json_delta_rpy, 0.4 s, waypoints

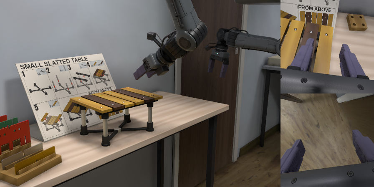R 395 -223 111, 14 8 -99, 96 -25 11, 94. L 239 449 205, 82 2 -57, 2 -100 0, 52. Base. Camera -634 1214 415, 74 -63 -24, -65 -76 0

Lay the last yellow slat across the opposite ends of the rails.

{"right": {"position": {"x": 0.0, "y": -0.1, "z": 0.1}}, "left": {"position": {"x": -25.2, "y": -3.0, "z": 39.3}, "rotation": {"roll": 0.0, "pitch": -0.6, "yaw": -0.5}, "grip": 1.00}}
